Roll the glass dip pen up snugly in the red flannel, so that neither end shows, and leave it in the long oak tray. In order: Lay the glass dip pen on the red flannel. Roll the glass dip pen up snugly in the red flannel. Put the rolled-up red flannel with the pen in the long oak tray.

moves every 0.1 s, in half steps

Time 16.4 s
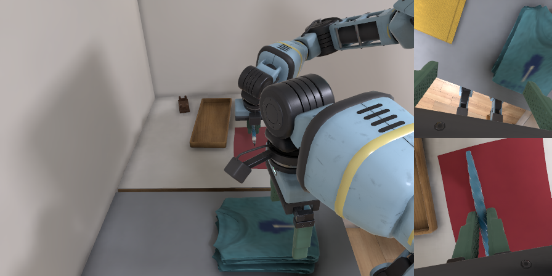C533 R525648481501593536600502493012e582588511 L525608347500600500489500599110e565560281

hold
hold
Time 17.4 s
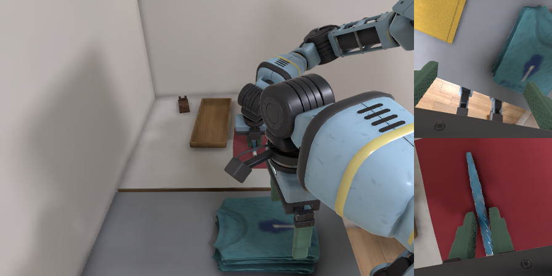C533 R525660480503593536600500491025e581593508 L525608347500600500489500599110e565560281

hold
hold
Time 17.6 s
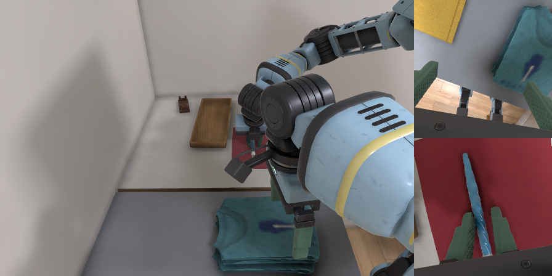C533 R525660480503593536600500491022e581593508 L525608347500600500489500599110e565560281

hold
hold
R510506499
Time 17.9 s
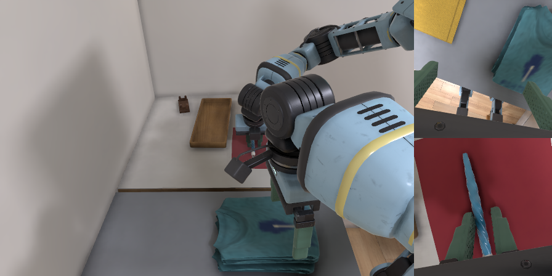C533 R525660480503593536600500491022e581593508 L525608347500600500489500599110e565560281

R518508499
R516508499
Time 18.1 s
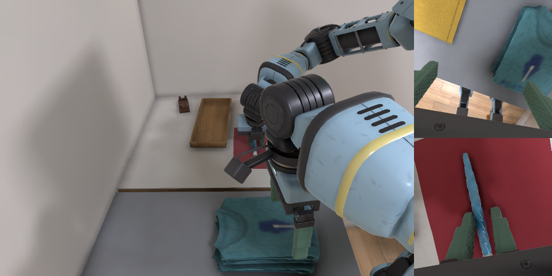C533 R527660480503593536600501491022e582593509 L525608347500600500489500599110e565560281

R510508499
hold
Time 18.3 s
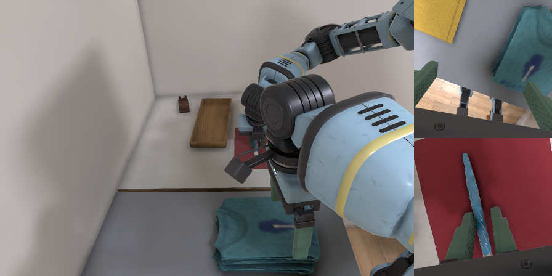C533 R527660480503593536600501492022e582593509 L525608347500600500489500599110e565560281

hold
R492480501494500498500
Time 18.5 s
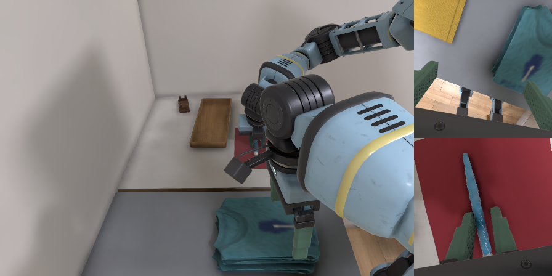C533 R527660479503593535600500492022e582593509 L525608347500600500489500599110e565560281

R478456503484500499500
R444458506466500500500
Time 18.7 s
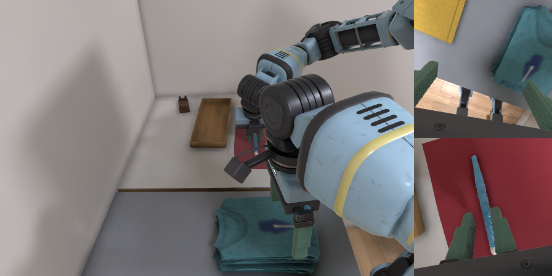C533 R524655480503596528600500492022e582590510 L525608347500600500489500599110e565560281

R424486505454500499500
R430516505458502501500
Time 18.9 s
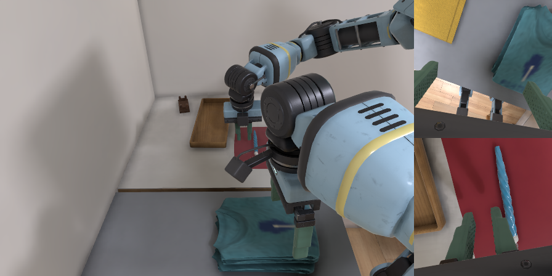C533 R517654481503599514600498492022e581589510 L525608347500600500489500599110e565560281

R448536502468502502500
R474544500484500501500
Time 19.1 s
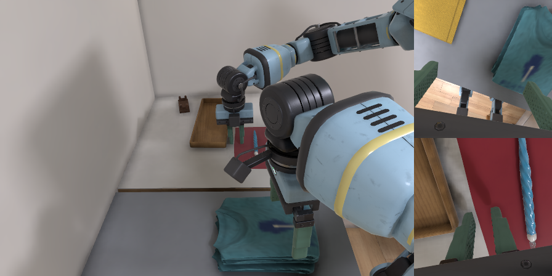C533 R510659481503600500600497491022e580591508 L524608347500600500489500599110e565560281

R492538499
R502524500
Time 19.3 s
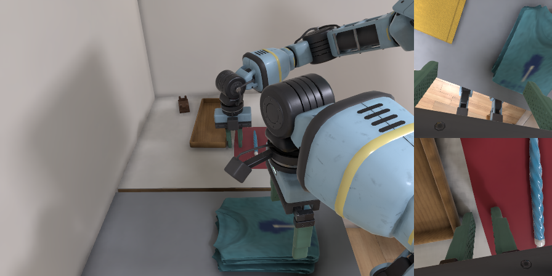C533 R510661481503600500600497491022e579592507 L525608347500600500489500599110e565560281

hold
hold
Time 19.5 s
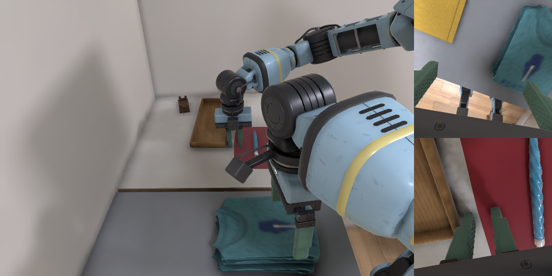C533 R510661481502600500600498491022e579592507 L525608347500600500489500599110e565560281

hold
R502512500
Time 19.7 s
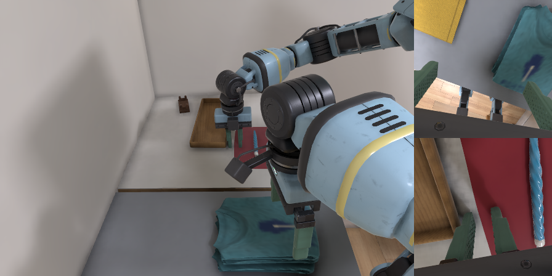C533 R510661481502600500600498491022e579592507 L525608347500600500489500599110e565560281

R502512500500500500478
hold
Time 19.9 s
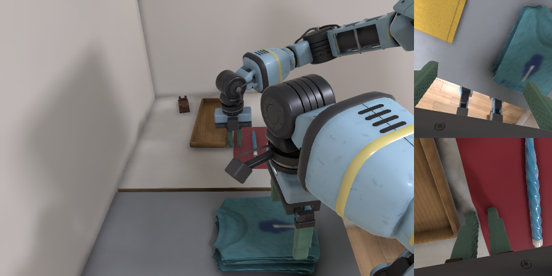C533 R510661481502600499600497491007e579593507 L525608347500600500489500599110e565560281

hold
hold
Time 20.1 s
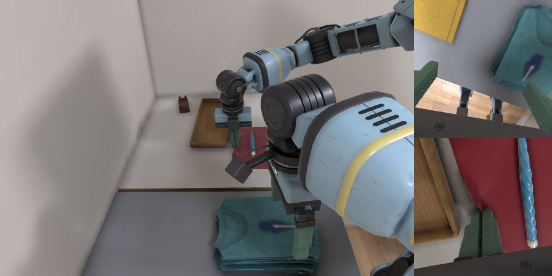C533 R510661481502600499600498491002e579593507 L525608347500600500489500599110e565560281

hold
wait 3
R506496502501500510500
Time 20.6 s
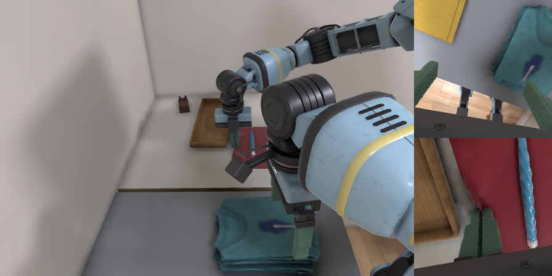C533 R510661481502600499600498491002e579592507 L525608347500600500489500599110e565560281

R510480501501500520500
R510470501503500520500
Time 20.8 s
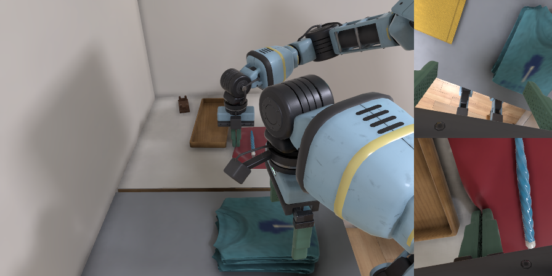C533 R511660481495600500600505492002e583591511 L524608347500600500489500599110e564560281

R514474497501500516500
R516480497501500516500
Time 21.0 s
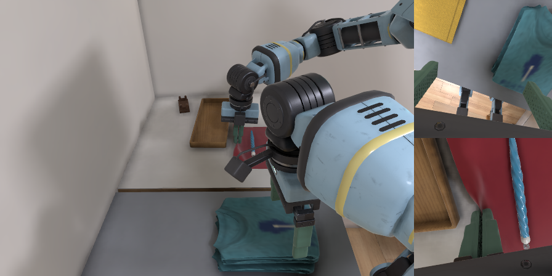C533 R512656481489599501599511492002e586589513 L525608347500600500489500599110e565560281

R520482499501500518500
R530484500502500526500
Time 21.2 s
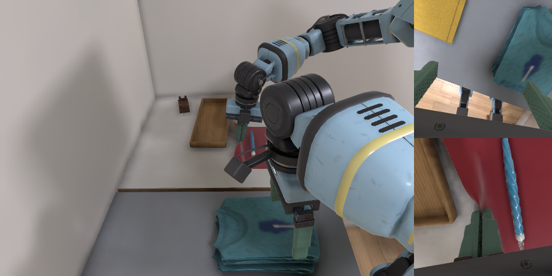C533 R514654480482598502598518492002e590586516 L524608347500600500489500599110e565560281

R542488499502500534500
R550496497502500536500
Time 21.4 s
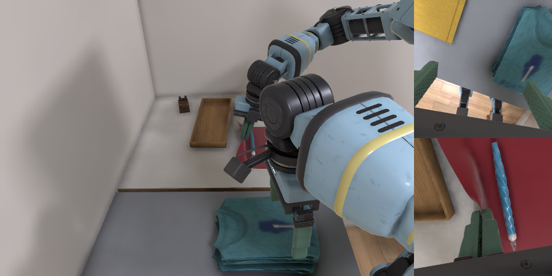C533 R518653481470595503595531492002e597581521 L524608347500600500489500599110e565560281

R550506495502500536500
R544518495502500530500
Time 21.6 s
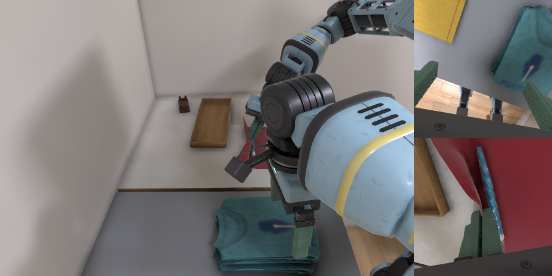C533 R524653480457590504590543493002e603576524 L525608347500600500489500599110e565560281

R536524496500500524500
R526524496499500514500
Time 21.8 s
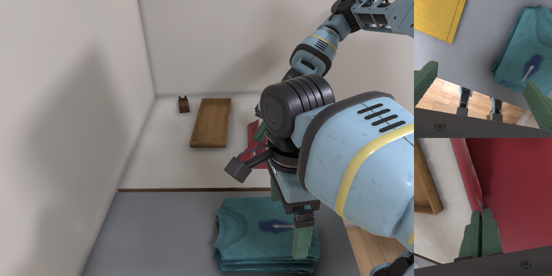C533 R528656479449586504586551493002e605574525 L525608347500600500489500599110e565560281

R516518499500500504515
R506510500502500500510
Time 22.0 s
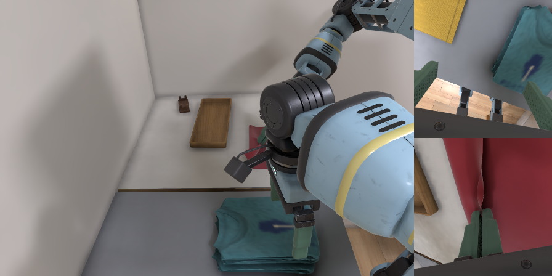C533 R530658479447585504584553493005e606574525 L525608347500600500489500599110e565560281

hold
hold
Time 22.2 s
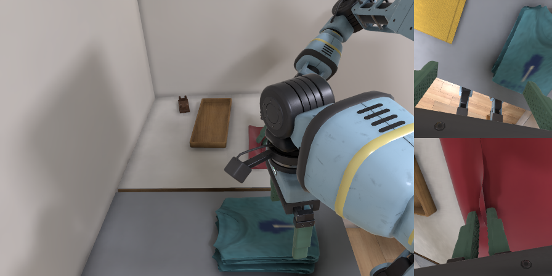C533 R530658479447585504584553493012e606575525 L525608347500600500489500599110e565560281

R502498502
R512482501
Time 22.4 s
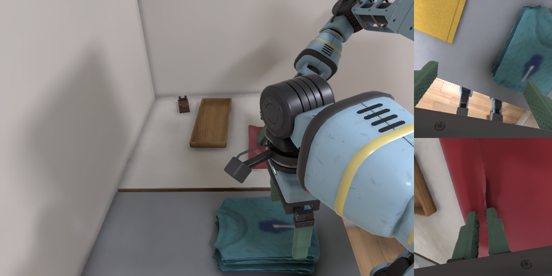C533 R530658479447585505584553493012e606575525 L525608347500600500489500599110e565560281

R518468499500500496516
R504476502499500482500
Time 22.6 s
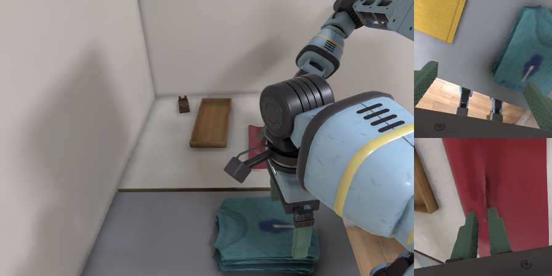C533 R532655479448585505585552493022e607571526 L525608347500600500489500599110e565560281

R484492503498500466500
R470502502497500452500
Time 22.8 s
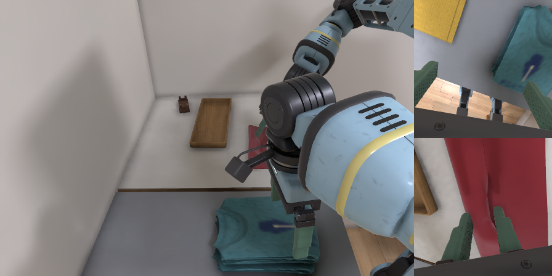C533 R531654480458591504590542492028e605573525 L525608347500600500489500599110e565560281

R468502500494500446500
R470498500494500448500e436550466
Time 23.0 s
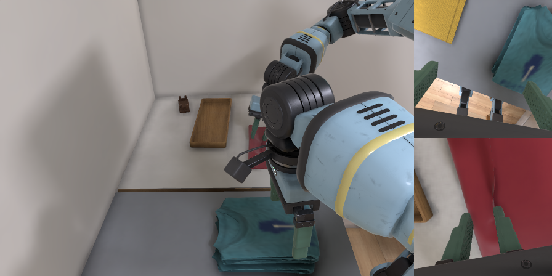C533 R527654480477597502597523492028e599579522 L525608347500600500489500599110e565560281

R474496500497498454500
R484496499498498470500
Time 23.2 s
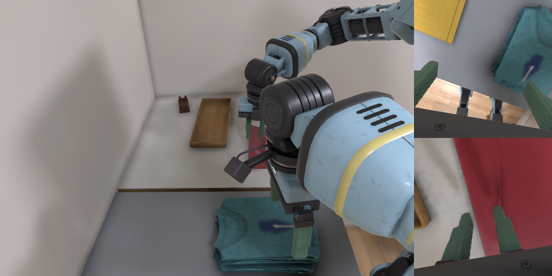C533 R524653480495600500600505492028e592584518 L525608347500600500489500599110e564560281

R494500498499500488500
hold
